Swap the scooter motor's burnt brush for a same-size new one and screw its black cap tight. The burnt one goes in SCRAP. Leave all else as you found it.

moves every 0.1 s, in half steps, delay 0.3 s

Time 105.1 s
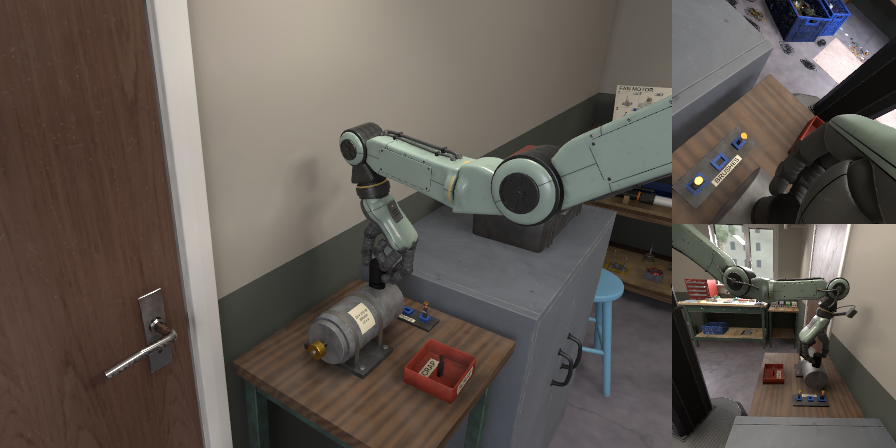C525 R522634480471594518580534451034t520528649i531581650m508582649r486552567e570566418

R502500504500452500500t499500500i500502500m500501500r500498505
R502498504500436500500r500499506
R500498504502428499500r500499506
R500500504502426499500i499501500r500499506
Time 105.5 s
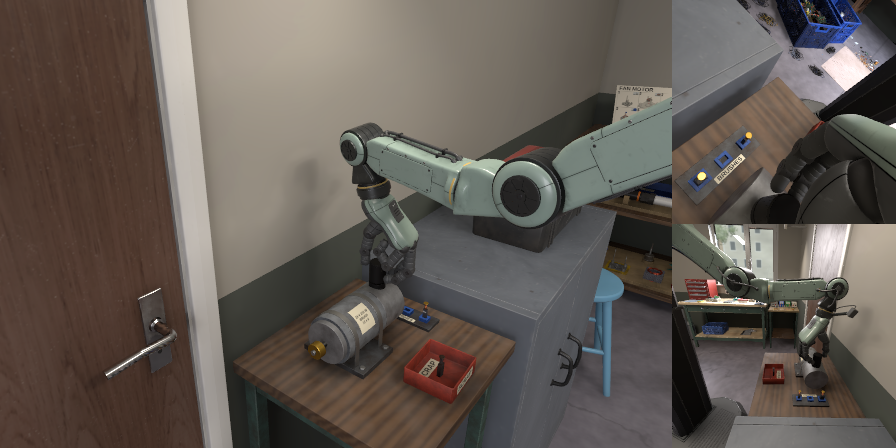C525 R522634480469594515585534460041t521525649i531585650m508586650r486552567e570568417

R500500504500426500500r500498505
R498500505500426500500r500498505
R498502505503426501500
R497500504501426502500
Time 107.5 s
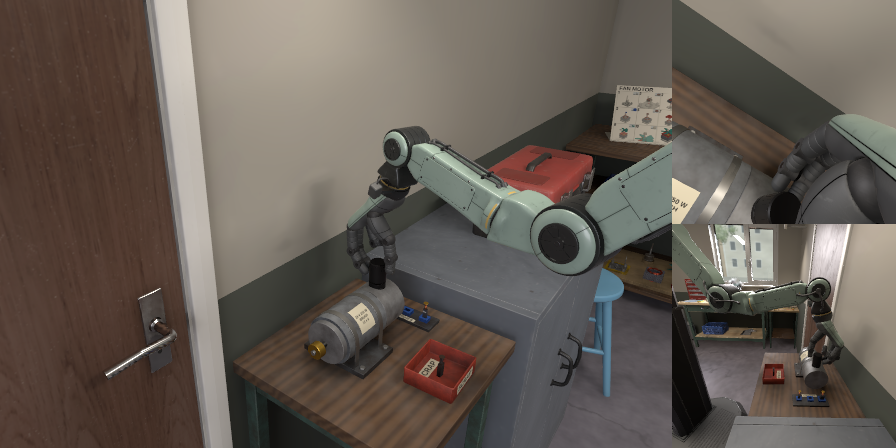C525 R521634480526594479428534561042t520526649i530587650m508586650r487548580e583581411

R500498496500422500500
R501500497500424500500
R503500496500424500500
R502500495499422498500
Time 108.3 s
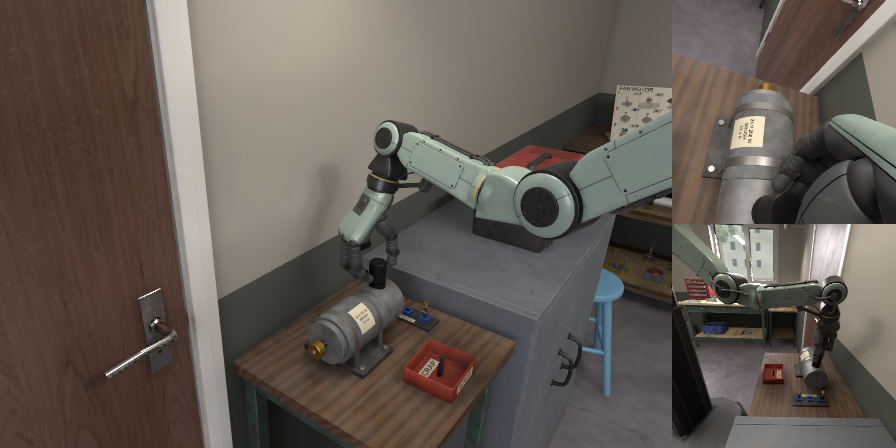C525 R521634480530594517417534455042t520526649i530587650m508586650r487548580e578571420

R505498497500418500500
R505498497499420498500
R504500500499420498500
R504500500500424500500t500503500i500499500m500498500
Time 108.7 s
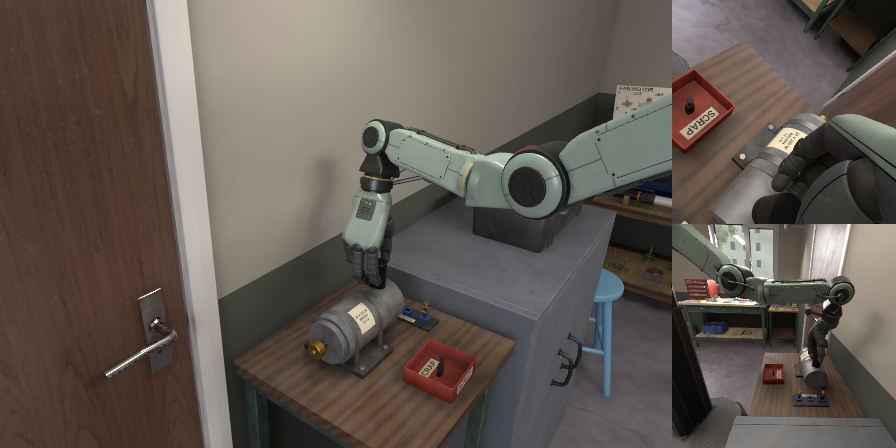C525 R521634480514594532460534415042t520526649i530587650m508586650r487548580e574565423

R504500500500438500500t500505500i500495500m500496500
R503500501502458499500t499505500i500496500m500496500
R501498502502480499500t499500500i500496500m500496500
Ri500496500m501500500
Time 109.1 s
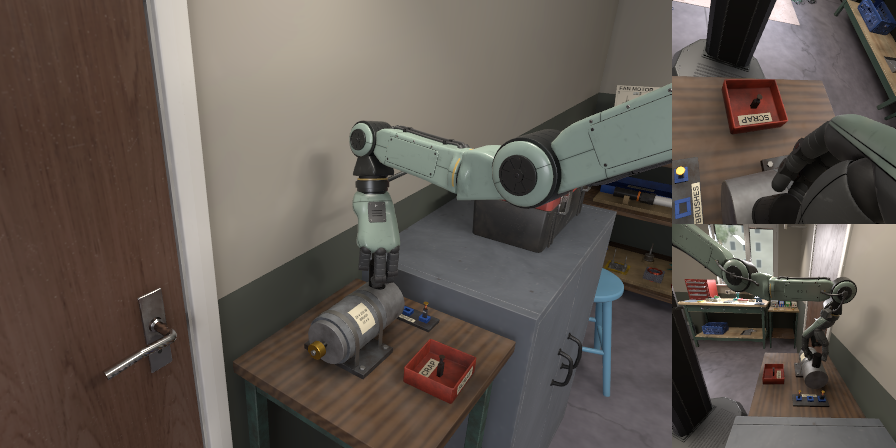C525 R522634480493594534516534407041t520526649i530587650m508586650r487548580e571562423

Rm500501500
R500500500t500504499i500501500m500499500
R500500500500506500500t501514497i499496499m500494498r500501497
R498500501500522500500t501517496i499494498m500492497r500500496
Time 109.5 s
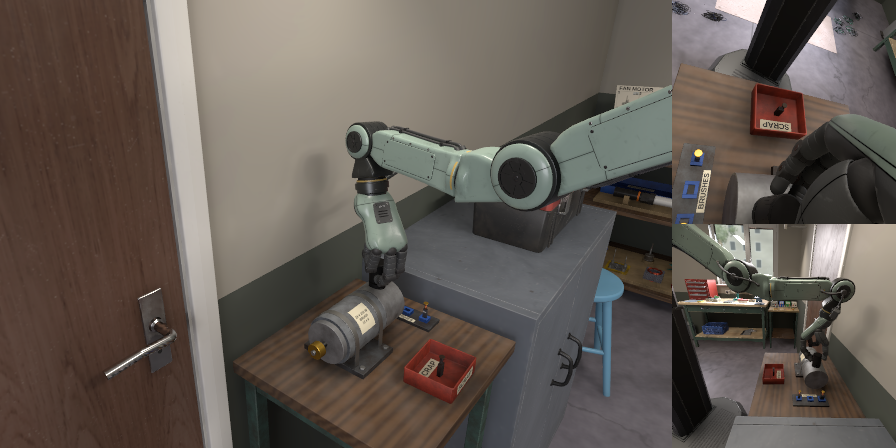C525 R522634480487594532534535413035t520528649i530582650m508582650r487548580e570563422

R497500499500542500500t501517496i499492498m500492497
R495500498500562500500t502520495i499491498m499490497r500500497
R496500500500576500500t502522494i499490497m499488496r500500497
R494500501501580502500t502523494r500500497
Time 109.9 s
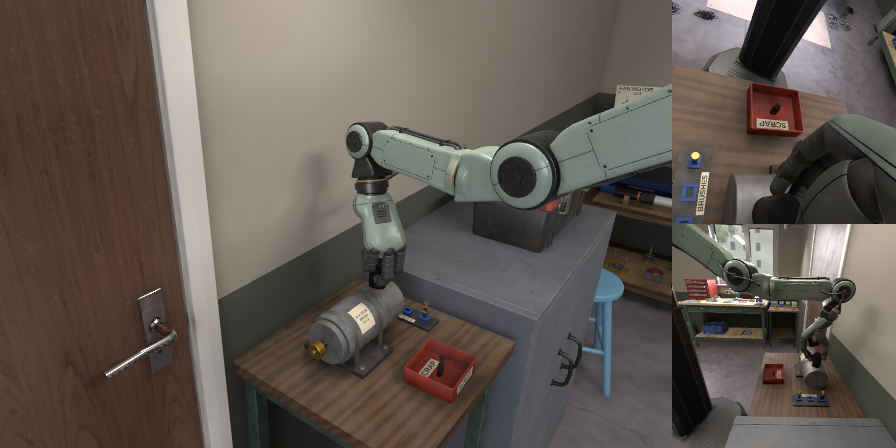C525 R522634480490594533527535410032t520530648i530581650m508582649r487549577e570562422

R494500501501582502500t502524493i499489497m500487496r500501497
R495500503501582502500t503526492i499489497m500486495r500501497
R495500504501580502500t503527492i499488497r500501497
R495500504502580499500t503528492m499485495r500501497
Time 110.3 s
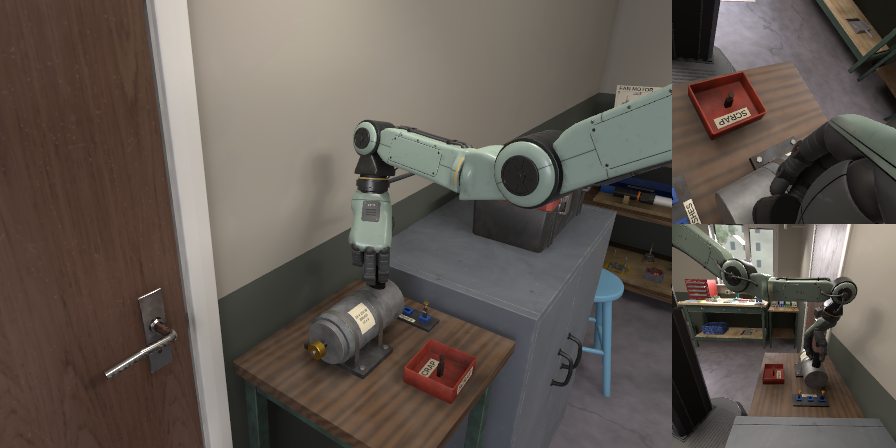C525 R521634480509594533477534409031t519531648i530580649m508582649r487548573e572563423

R495500504502582499500t503528491i498487496m499484494
R498500505502580499500t503530490r500501498
R499500507502578499500t503528491r500502499
R499500507502578499500
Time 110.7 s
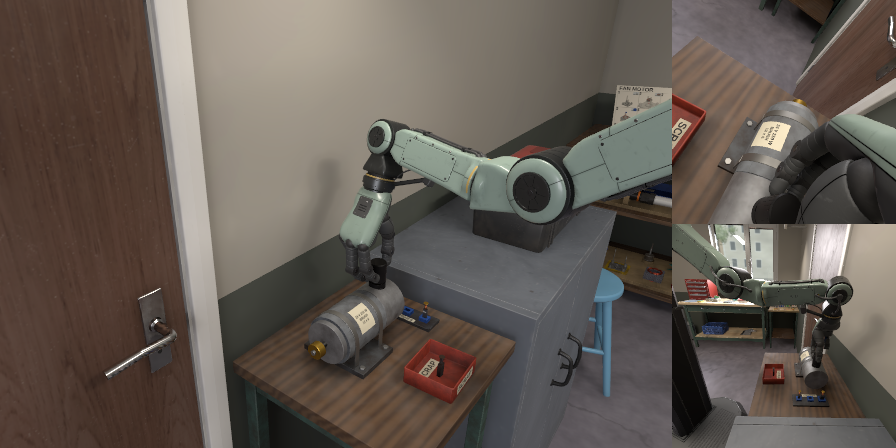C525 R521634480526594521427534440031t519531648i531580649m509582650r487550570e577569422

R501500506502576499500
R501500506501576497500t503526492i498488497m499485495
R503500505501578497500
R503500505499578498500
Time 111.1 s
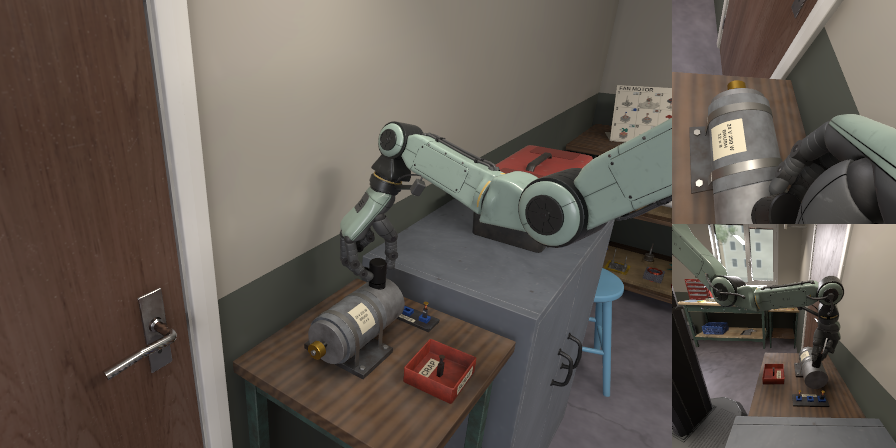C525 R521634480533594502406533493030t520532648i531579649m508582650r487552568e581576417

R504500505499576498500
R504500505499574498500t502525493i498489497m499486495
R506500504498572496500t502524493
R506500504498572496500
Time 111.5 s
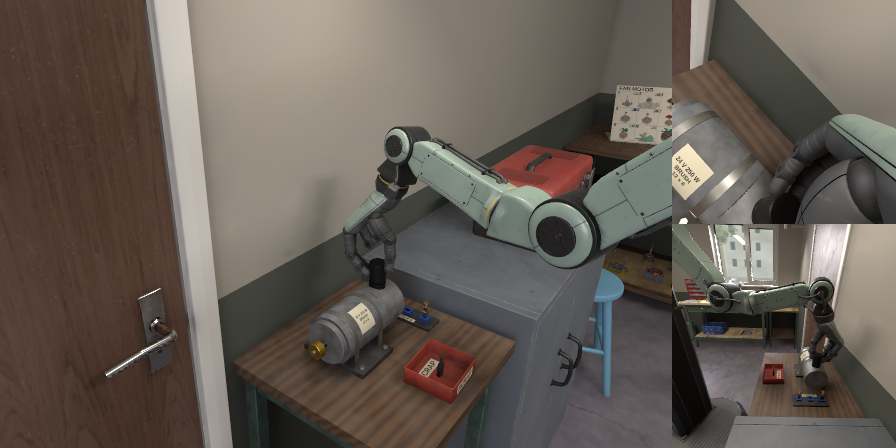C525 R521634480528594483418533547030t520532648i531580650m508582650r487552568e584581412

R506500504499574498500
R507500501499574498500
R507500501496574497500
R509500500496576497500
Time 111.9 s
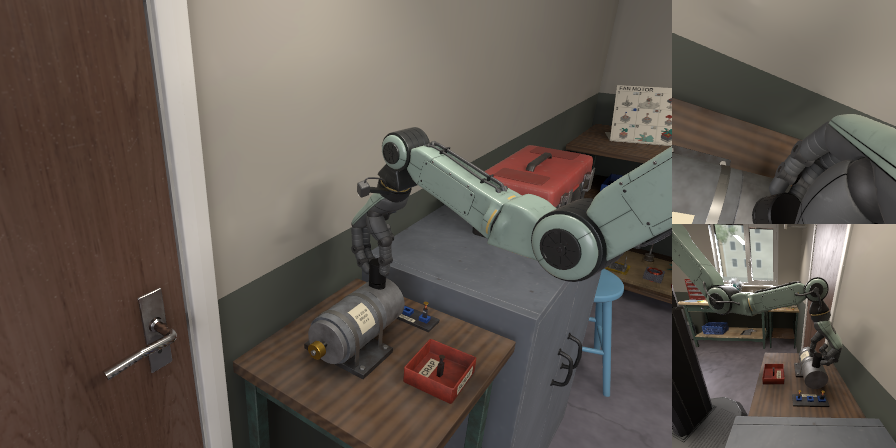C525 R521635481514594470457533584030t521532648i531580650m508582650r487552568e584583409

R508500498497578499500t500524493m500487495
R508500498497578499500
R507500497496576500500
R507500497496576500500
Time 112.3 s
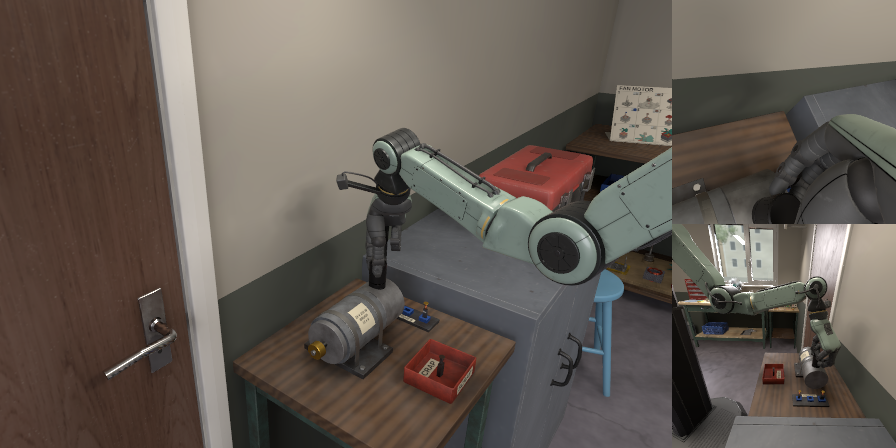C525 R521635481495594467510533594030t522531648i531580650m508581650r487552568e582583407

R506500495496578500500
R506500495498576501500
R504500494498574501500
R504498494496574502500
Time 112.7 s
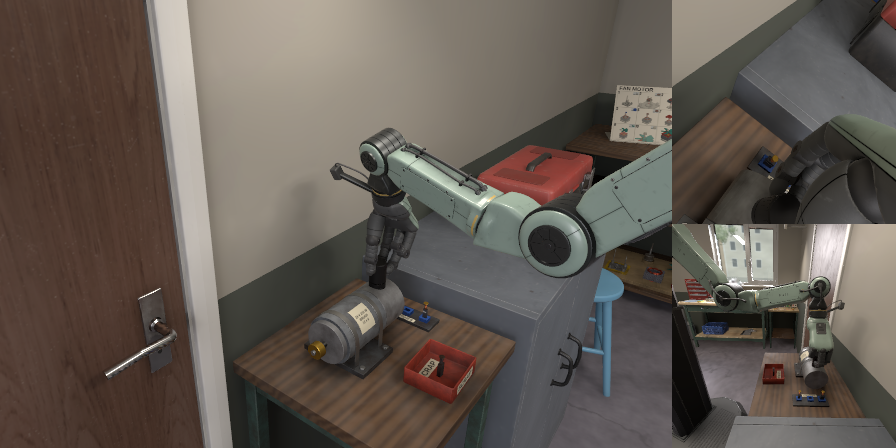C525 R522635481477594475561533572031t521531649i531579649m508581649r487552568e578580408

R504500494496574502500
R501500493497574504500
R501498493497574504500
R499498494497574504500t500521495i499492498m499489497
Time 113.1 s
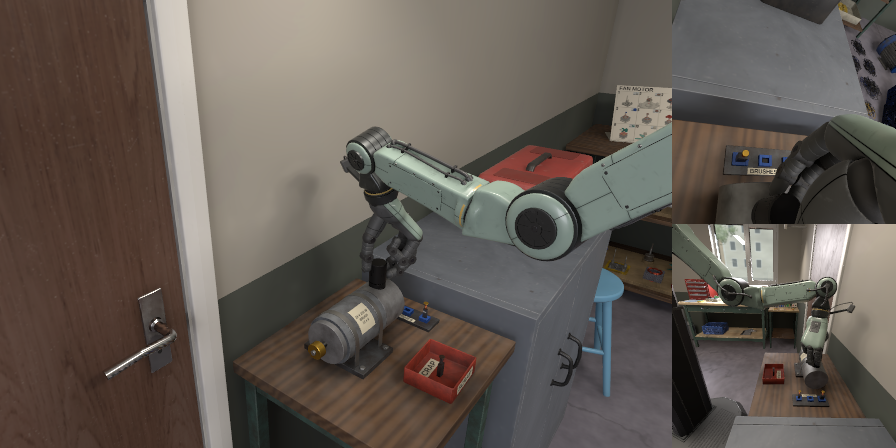C525 R522635481467594492591533526030t521531649i531579649m508581649r487552568e573575411

R499498494499564503500t500509498i500497499m500496499
R500498496499548503500t501500500i500501500m501500500
R498498496499528503500t501500500m500501500
Rt501500500i500501500m500501500
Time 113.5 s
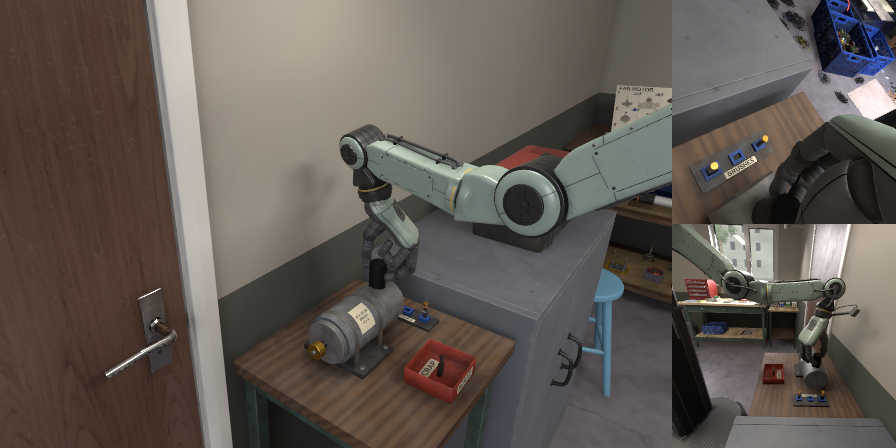C525 R522635480468594511590534472031t520531649i531579649m508581649r487552568e570569416

Rt500500499i500501500m500501500
R500500500t500499500i500502500m500503500
Rt500497500i500504500m500504500
R501500502500488500500t500497500m500503500
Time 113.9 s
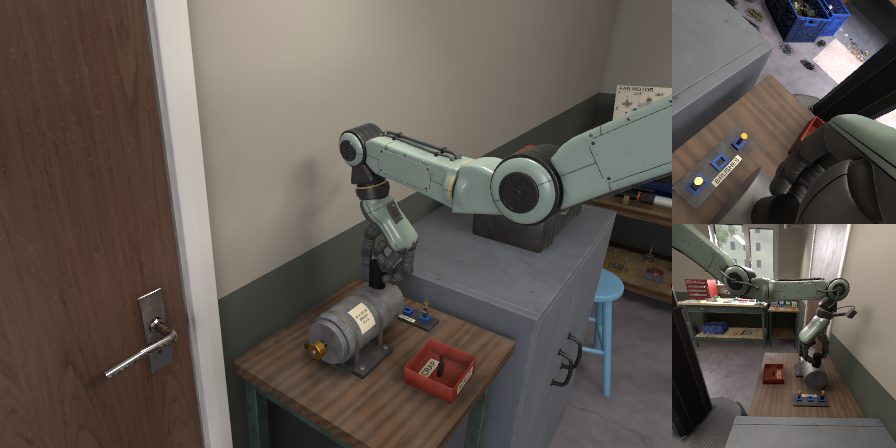C525 R522635480471594518580534451034t521528649i531581649m508582649r487552568e569566418

R501500502500470500500m500501500r500499502
R501500502501452502500t499499500i500501500r500498506
R502500504500436500500t499500500i500501500r500497508
R500498504502428499500r500498508
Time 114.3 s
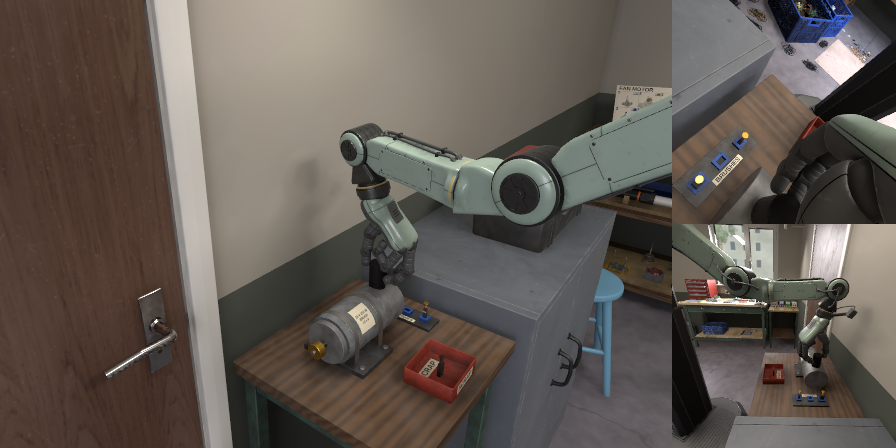C525 R522635480470594517582534454041t520526649i531584650m508586650r487552568e570567418

R500500504502426499500t500501500i500501500
R500500504500426500500m500501500r500500503
R500500504500428500500r500500502
R500500504502426499500
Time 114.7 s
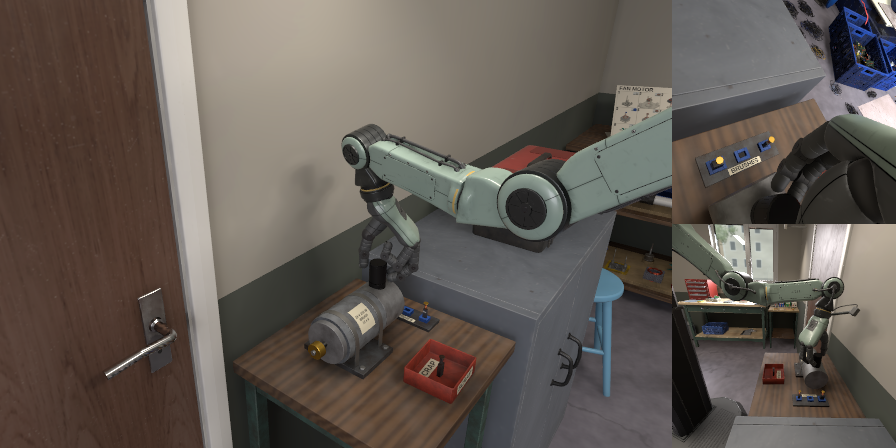C525 R522635480465594502594535496042t520525649i531586650m508586650r487549576e572572414

R498500505503424501500
R497500504501424502500
R495500503500424500500
R495500503502424499500
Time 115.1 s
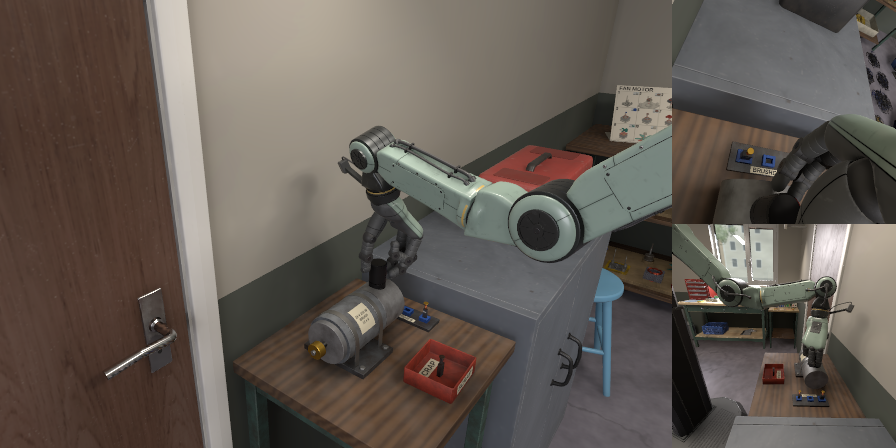C525 R522634480470594483581534547042t520526649i531586650m508587650r487549579e575577410

R495500503500422500500
R496502500500422500500
R496500500501424502500
R496500500501426502500
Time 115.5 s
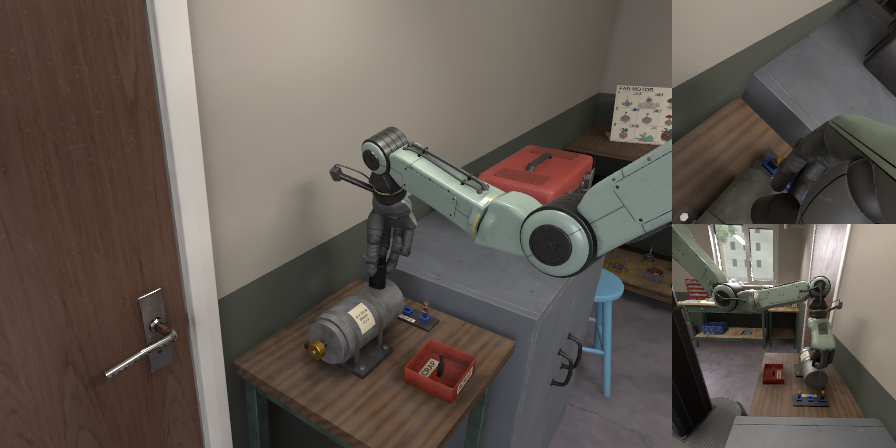C525 R522634481485594469541534585042t520526649i531586650m508587650r487549580e579581408

R496500500500426500500
R496500497500426500500
R496500497501426502500
R496500497501426502500
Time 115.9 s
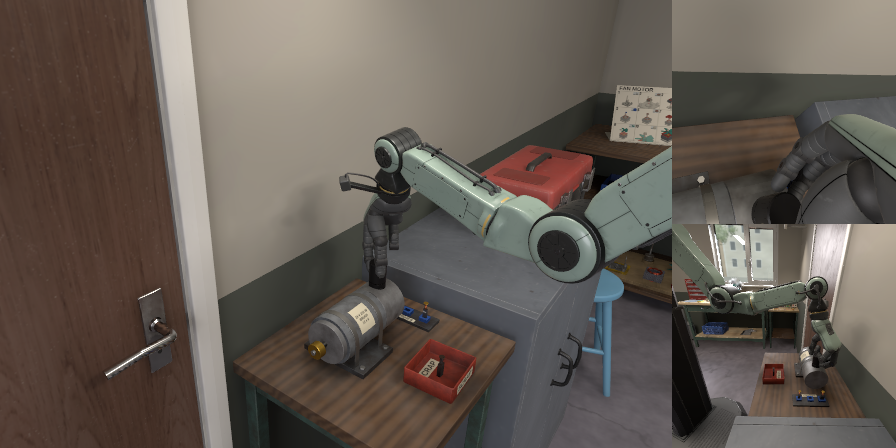C525 R521635481505594466486534593042t520526649i531586650m508587650r487549580e582583408

R498500496500428500500
R498500496500426500500
R496498497500426500500
R497500495500426500500
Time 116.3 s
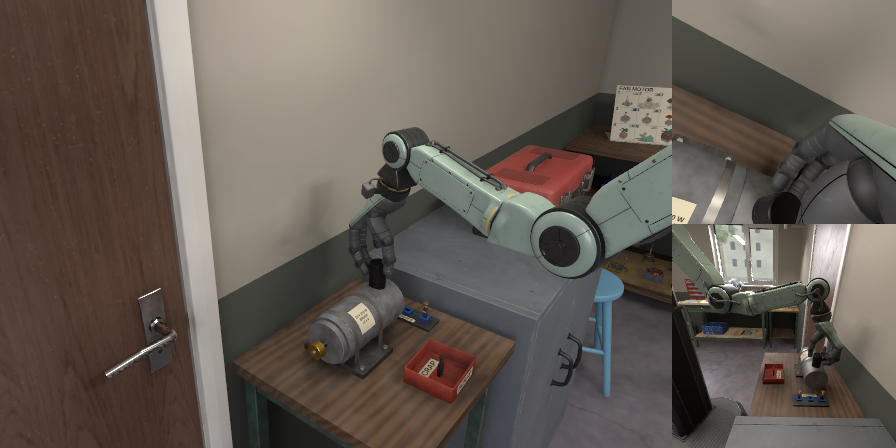C525 R521635480522594475437534570042t520526649i531586650m508587650r487549580e584582410

R500500496500424500500
R500500496500424500500
R500498496500424500500
R502500495500424500500
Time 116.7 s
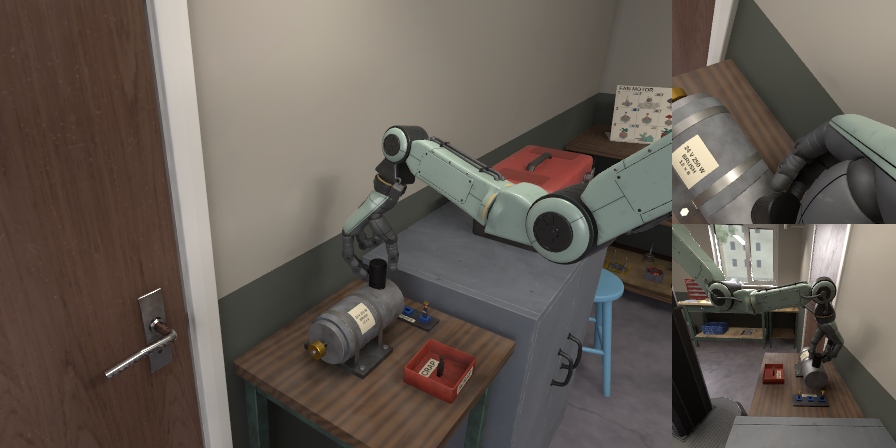C525 R521635480533594491409534525042t520526649i531586650m508587650r487549580e582579414

R503500496500422500500
R505500496500420500500
R503498496500420500500
R503500496499420498500
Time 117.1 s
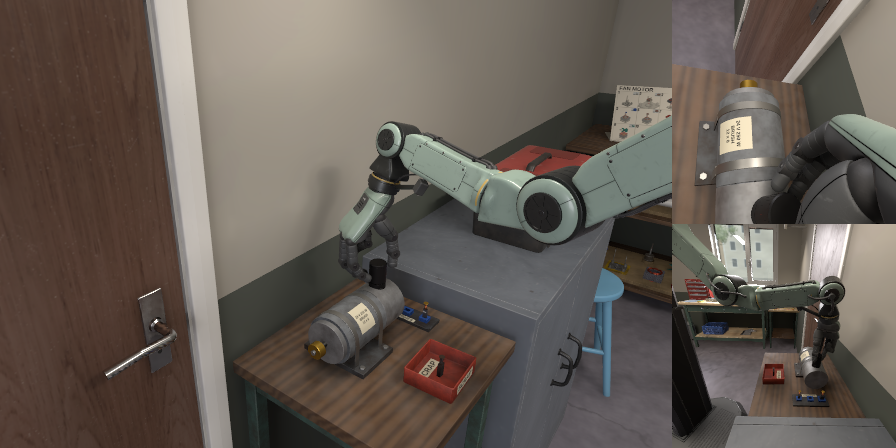C525 R521635480532594512411534470042t520526649i531586650m508587650r487549580e580573419

R505500496499420498500
R505498497500418500500
R506498499500418500500
R506500499500420500500
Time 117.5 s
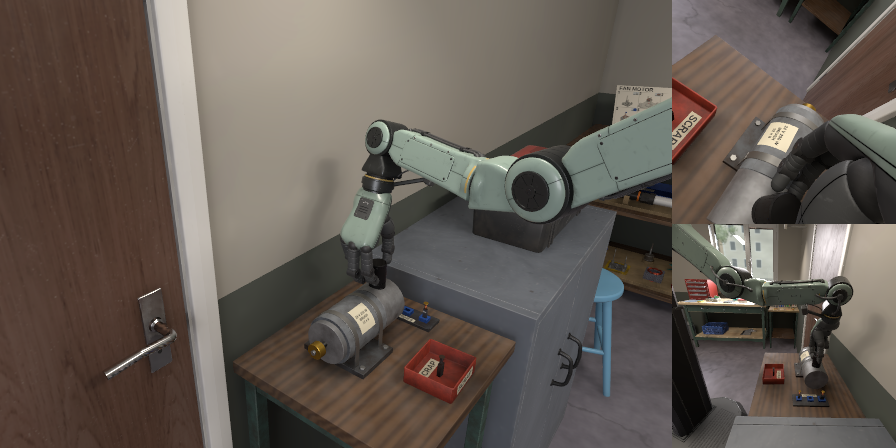C525 R521635480519594528445534424042t520526649i531586650m508587650r487549580e575567422

R504500500502424499500t500503500i500499500m500498500
R503500501501438497500t500505500i500496500m500495500
R502500499499456498500t500505500
R500498500500478500500t500505500i500496500m500495500
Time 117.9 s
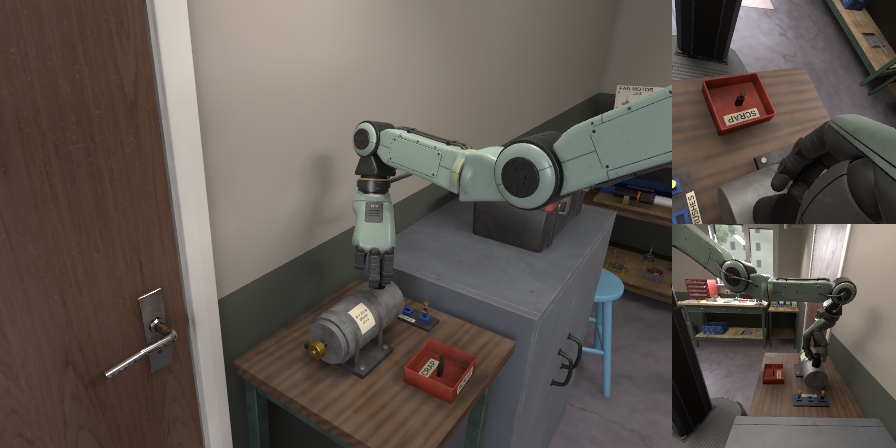C525 R522635480498594534501534406042t520526649i531586650m508587650r487549580e571563423

R500500500500494500500t499499499i500496500m500495500
Ri500496500m499500500
Rt499502499i499501500m500499499
R500500500502508499500t501516497i499496499m500494498r500500498
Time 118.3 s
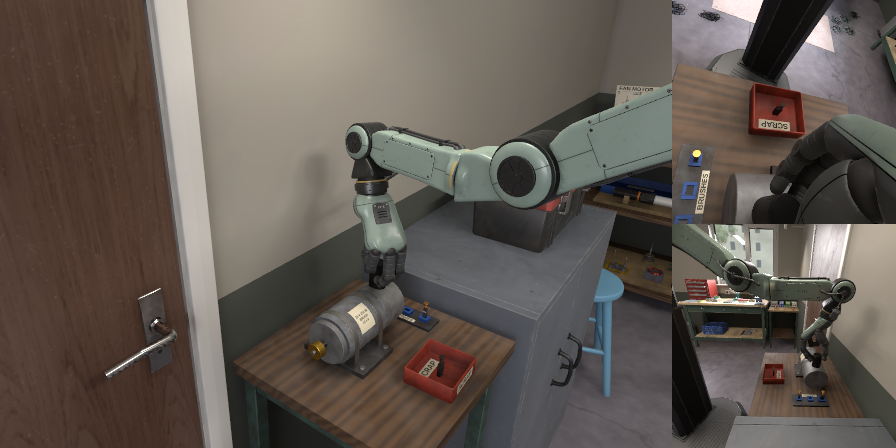C525 R522635480487594532533534412034t520529649i531582650m508583650r487549580e570562422

R498500501502536499500t502525494i498492497m500489496r500500496
R496500500500566500500i499491498
R496500500500578500500t502525493i499490497m499487495r500500497
R496500500501580502500i499491498r500500497
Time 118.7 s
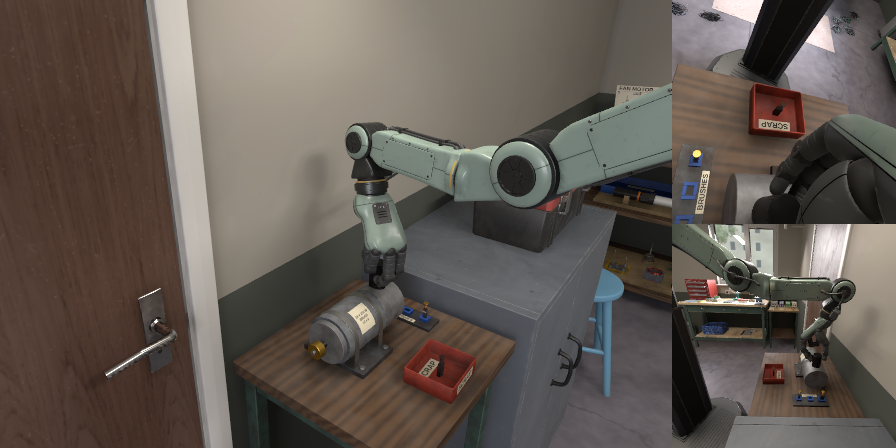C525 R522635480488594532532534412033t520529648i531581650m508582650r487549579e570562422

R496500500501582502500t503527492i498489497m499485495r500500497
R495500503501582502500t504530490i498488496m500484494r500501497
R495500503503582501500t504531490i498487497m500483494r500501497
R495500504503582501500r500501497
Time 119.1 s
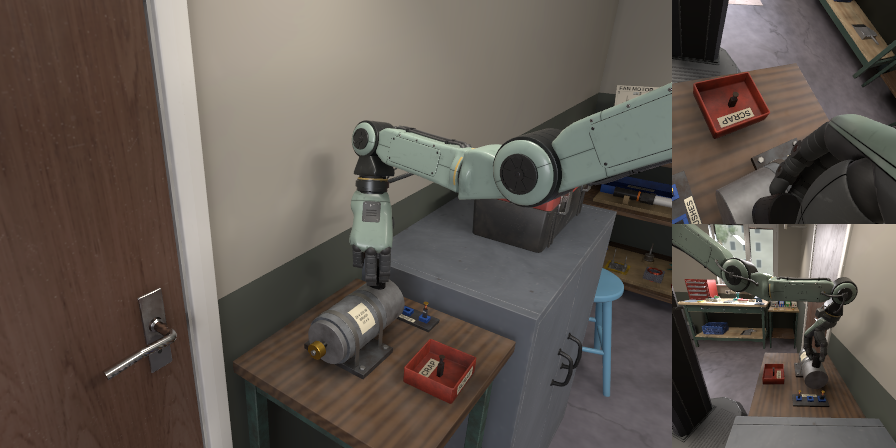C525 R521635480507594533481534408031t519531648i531580649m508582649r487549575e572563424

R497500504502580499500r500501497
R498500505502578499500t503528491i499488496m499484494r500501497
R498502505502578499500t503523493i499490497m499486495r500501498
R498500505502578499500t503521494i499491497m500487495r500501498
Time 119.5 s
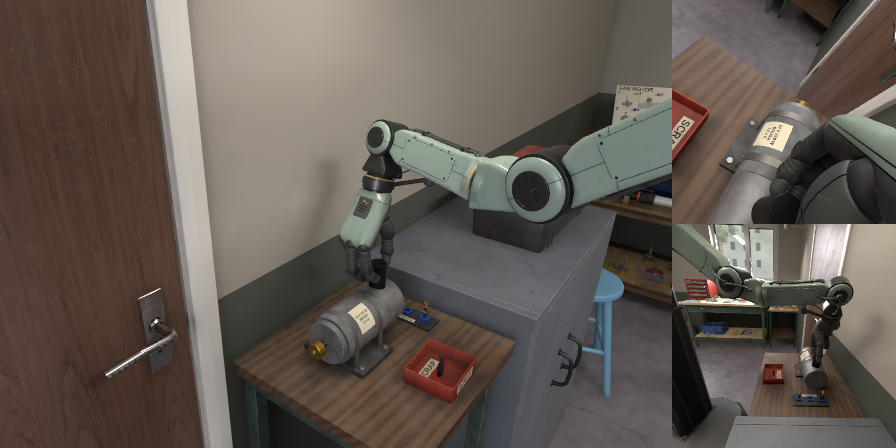C525 R521635480525594522429533438030t520532648i531580650m508582650r487550571e577568422

R500500504501578497500t502517496i499494498m500489496
R501500506501578497500t502515496m500490496
R502500504501576497500t502516496
R502500504501574497500t502517496
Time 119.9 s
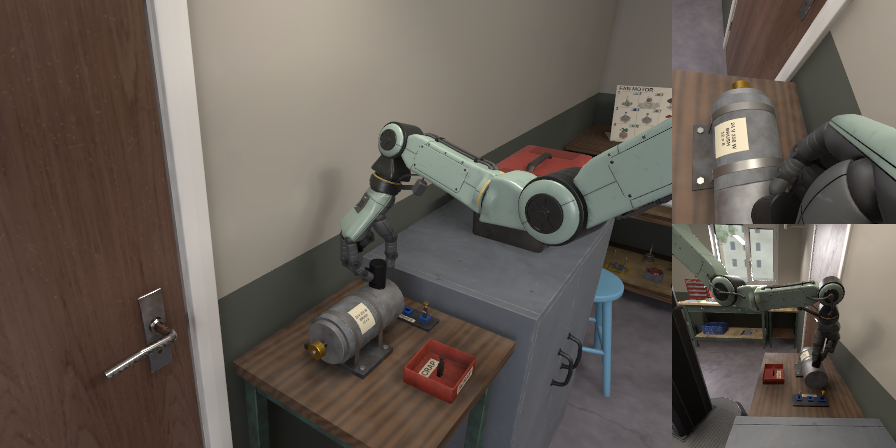C525 R521635480533594504406533489030t520532648i531580649m507582650r487551567e581575418

R503500505499574498500t502518495i498492498m500489496
R504500505499574498500t502519495
R504500503499574498500
R504500503499574498500t501520495i499491498m500488496
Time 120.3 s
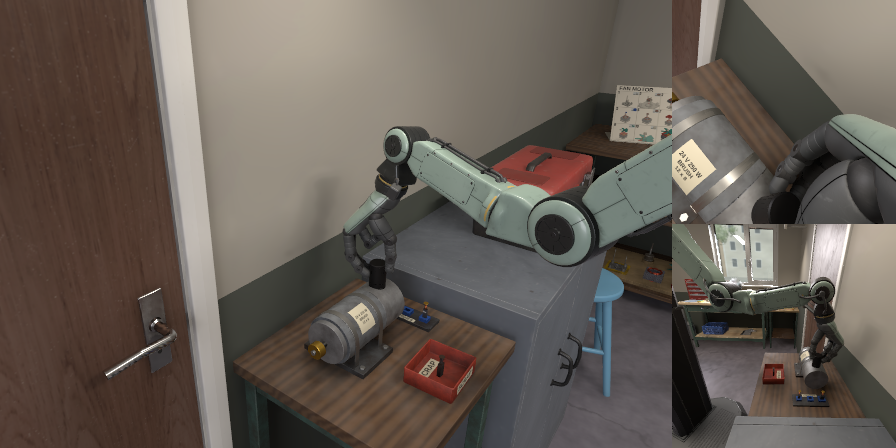C525 R521635480530594485416533543030t520532648i531580649m508582650r487552567e583580413

R505500502499574498500
R505500502499574498500t501521494
R505500502499574498500
R504500500497576499500
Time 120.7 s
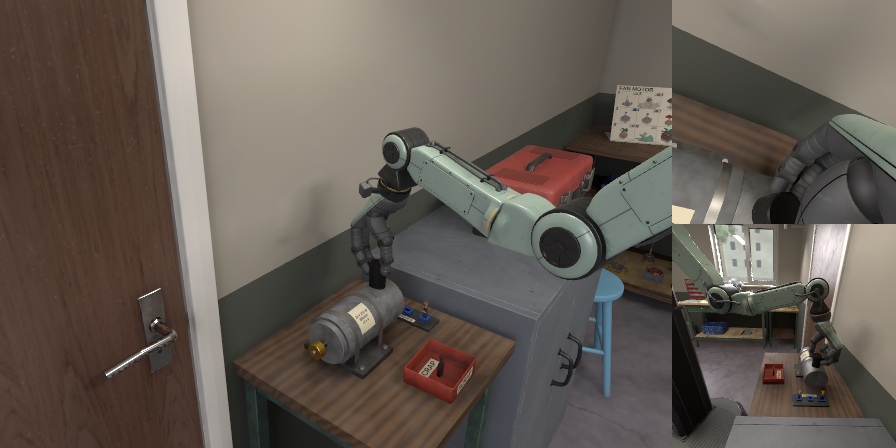C525 R521635481516594471453534582030t521532648i531580649m508582650r487552567e584583409

R506500499497576499500
R506500499498576501500
R506500499498578501500
R505500497497578499500t501522494i498490498m500487496
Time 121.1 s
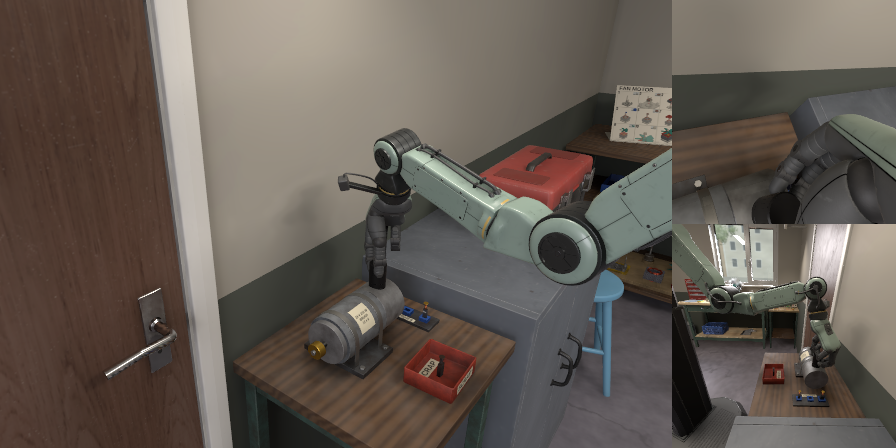C525 R521635481497594467506534594030t521532648i532580649m508582650r487552567e582583407

R505500497497578499500t501524493i498489497m500486495
R505502497496576502500t501522494i498490497m499487495
R505500496496574502500i498491497
R503500496498570501500t502527492i498489497m500486495
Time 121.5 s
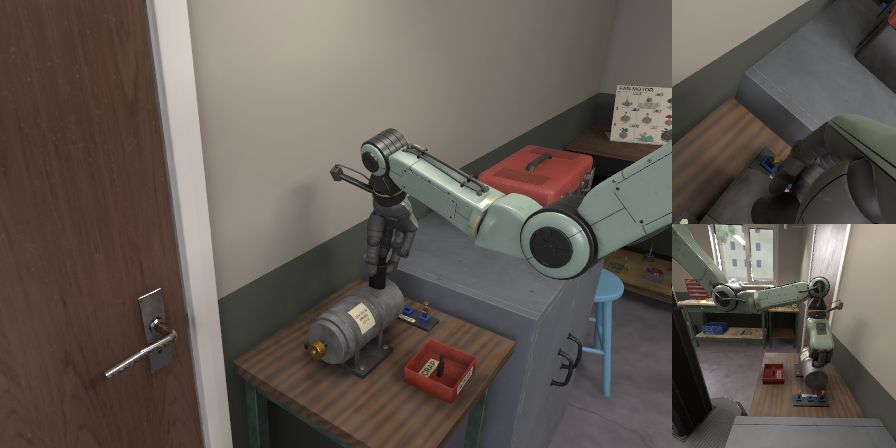C525 R522635480478594474558533574030t521532648i532580650m508582650r487552567e578581408

R503500496498564501500t502524493i498491497m500488495
R502500495496558502500t504527492i498490497m500486495
R502500495497556504500t506530490i498488497m499484494
R502500495499558503500t507531490m499483494
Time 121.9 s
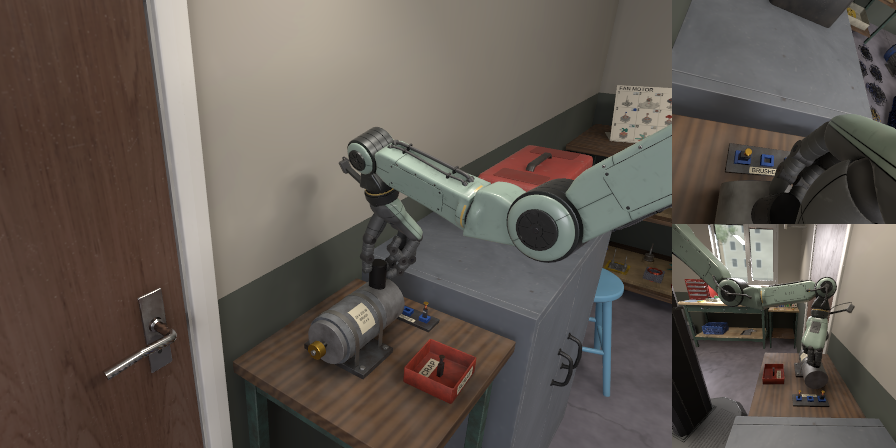C525 R522635481468594490589534531030t519531648i531579649m507581649r487552567e574576411

R502500495499558503500
R501500493497558504500t510532489
R501500493497558504500i497489496
R501500493497546504500t516532489m499482493
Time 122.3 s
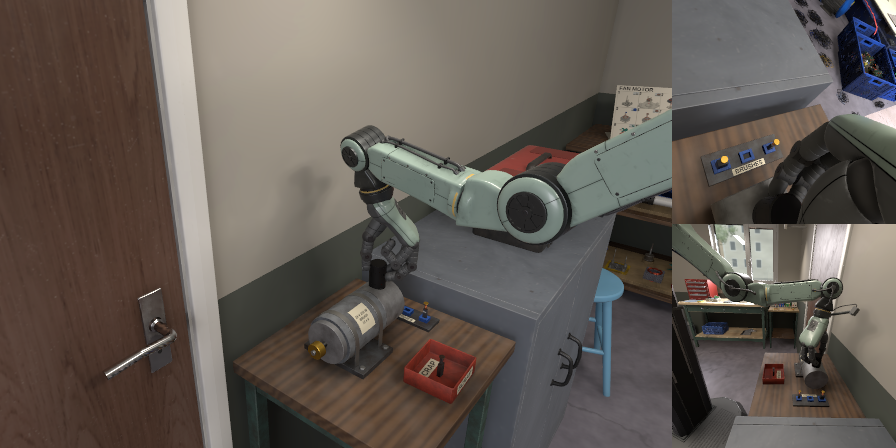C525 R522635481467594505594534490029t516532648i532578649m508582649r487552567e571571414

R500500496498524505500t518532489
R502500499
Rt520532489i496488496
hold
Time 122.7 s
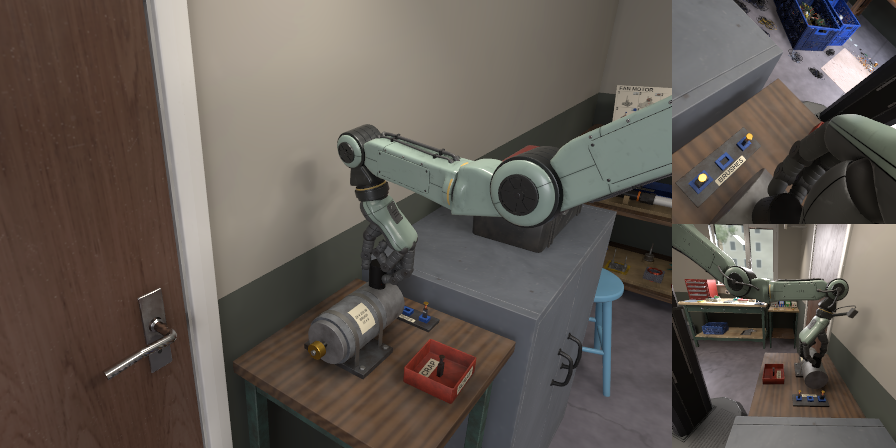C525 R522635480472594518583533455028t511532648i532577649m507581649r487552567e569566417

Rt512518496i498494498m500491497
Rt501502500i500499500m500499500
Rt499500500i500501500m500501500
Rt500499500
Ri500501500m500502500
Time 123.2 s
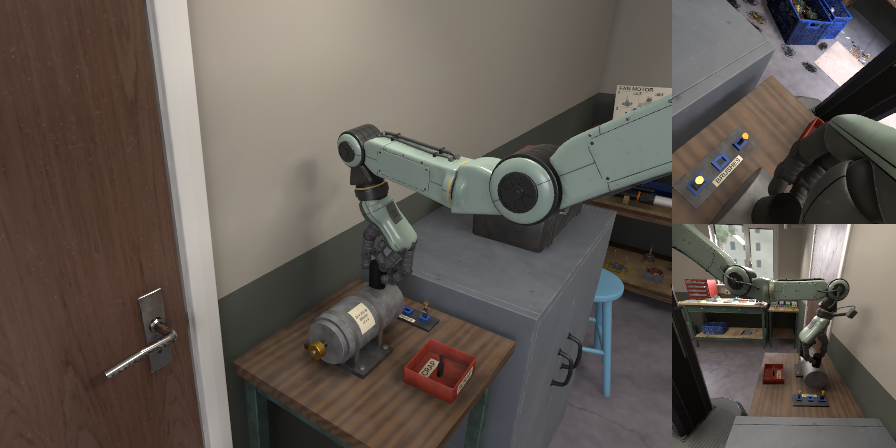C525 R522635480472594518581533452029t511532648i532578649m507581649r487552567e569566418

Rt502500500i500501500m500502500
Rt502497499i500505500m500505500
Rt507492500i500510500m500508500r500498505
Rt509492501i499510501m501506501r500499507
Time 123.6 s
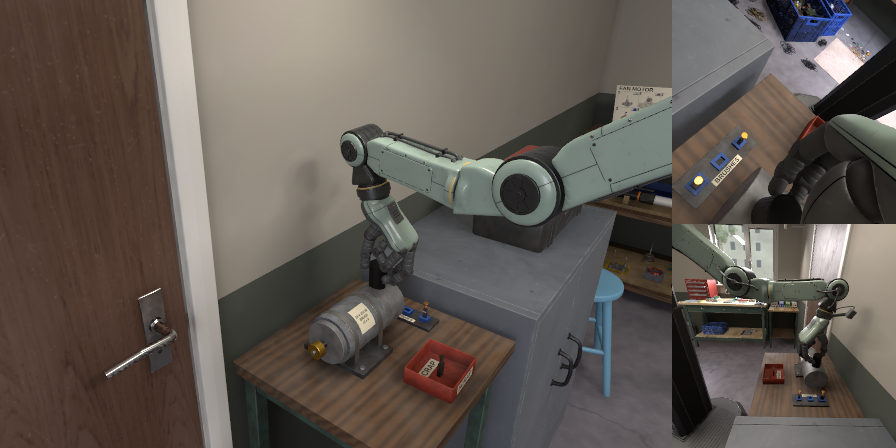C525 R522635480470594518580534452033t509529648i532579649m507582649r487552567e570567418

Rt507496501i499505501m501502501r500500508
R500498500500494500500i499502500m501502500r500499507
R500492500500478500500t501497500i499504500m500505500r500498505
R501488502500460500500t501495500i499506500m500506500r500498504
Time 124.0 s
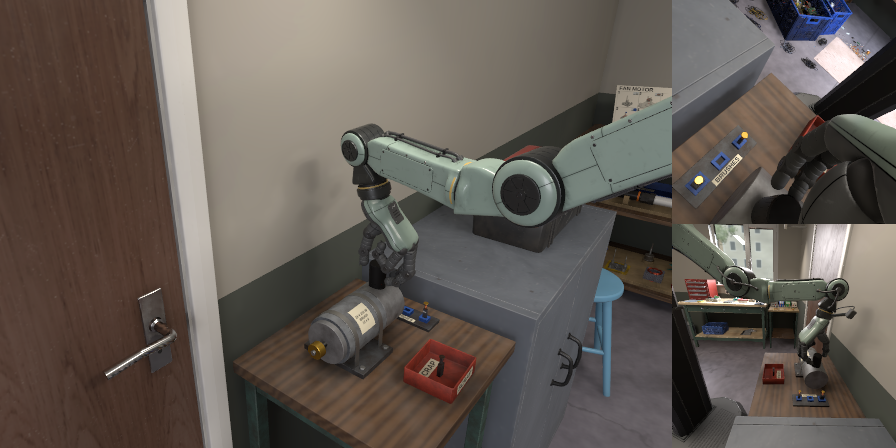C525 R522635480470594518580535451049t517522648i532589650m508590650r487550572e570567418

R502484504502448499500
R500482504502442499500
R499482503500440500500
R499482503500438500500
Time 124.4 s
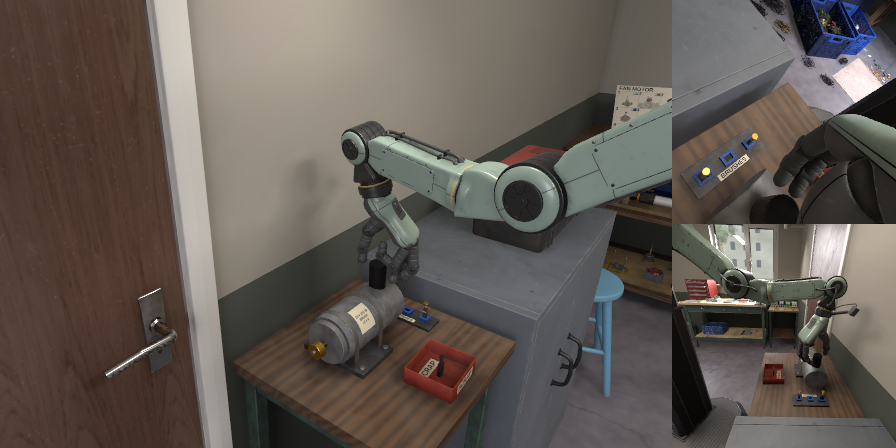C525 R522633480467594511589535470057t519518648i531594650m508594650r487548579e570569416

R499484503502438499500
R503480501503442501500t500498500i500502500m500502500
R508476494506446504500t500494500i500506500m500506500
R513476485512456506500t500491500i500509500m500509500
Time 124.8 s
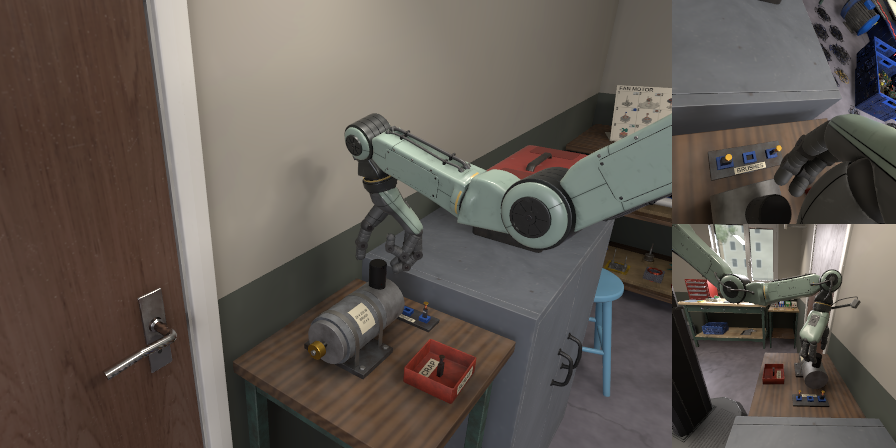C525 R522629480466594495593535514060t519517648i530595650m508595650r487548580e572573413

R519476475518474509500t500492500i500508500m500508500
R523476469519488513500
R525478468519492513500
R527476468520492515500
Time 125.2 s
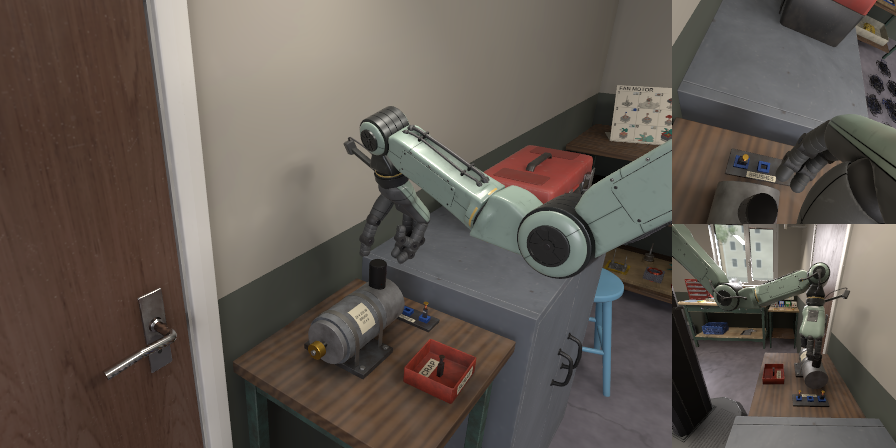C525 R524624478466593489580535549074t519510649i531603650m508602650r487548580e578581407

R529474462524492518500
R533472458526490518500
R532472460523490516500
R527476468520492515500
